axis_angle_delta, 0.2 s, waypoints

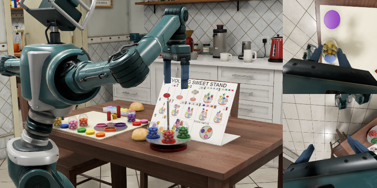R 339 -362 370, -1 0 -100, 0 100 0, 110. L 127 642 49, 1 1 -100, 95 30 1, 49. Base. Camera -233 -1522 575, 36 92 -18, 93 -37 -2

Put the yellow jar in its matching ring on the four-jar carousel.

right position: 0.0 0.0 0.0; rotation: -0.32 -0.94 -0.12 0.5
left position: 1.3 -1.6 5.5; rotation: 0.63 -0.70 0.34 0.1; gripper: 3.9
base: 0.0 0.0 0.0
